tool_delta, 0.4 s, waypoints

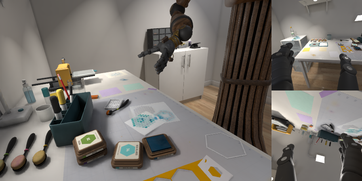R 57 128 705, -81 50 -30, 50 33 -80, 126, tips 0 -75 145, 23 74 147, 0 74 147, -23 74 147. L 643 22 96, -84 7 -54, -52 18 84, 126, tips 0 76 145, 23 -74 147, 0 -74 147, -23 -74 147. Camera 1043, -3 37 93, 100 7 0

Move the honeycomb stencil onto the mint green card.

R500509500498502508500 L500500500
